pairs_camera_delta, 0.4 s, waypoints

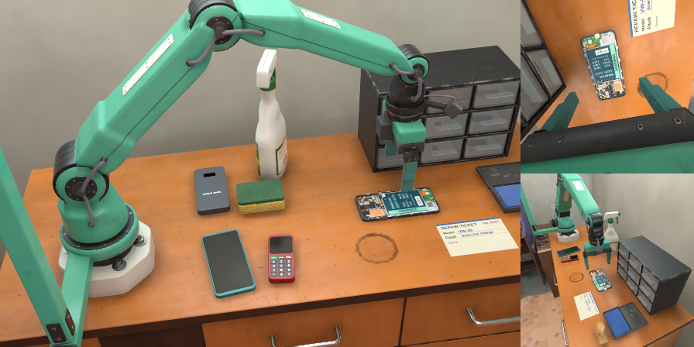R 264 -13 1132, 6 78 62, 11 62 -78, 100. Camera 815, -6 -78 -62

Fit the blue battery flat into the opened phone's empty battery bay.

done
